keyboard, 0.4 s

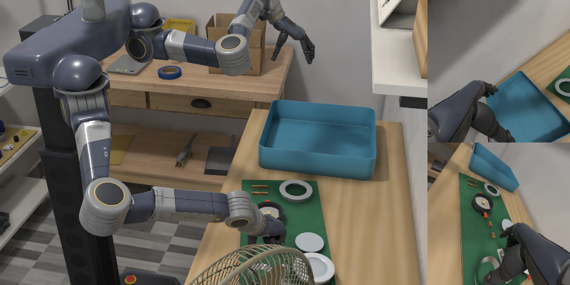R 107 946 999, 1 100 0, 71 0 71, 60, tips 15 -4 125, 15 97 126, 6 44 74, -10 41 66, -21 39 59. L 241 657 1580, 0 100 0, -97 0 23, 96, tips 15 12 123, 21 -106 124, 4 -106 125, -13 -107 122, -28 -104 102. Base. Camera 1839, -1 52 85, 100 2 0

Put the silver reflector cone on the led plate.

R> a5 f12 s29 q8 x1
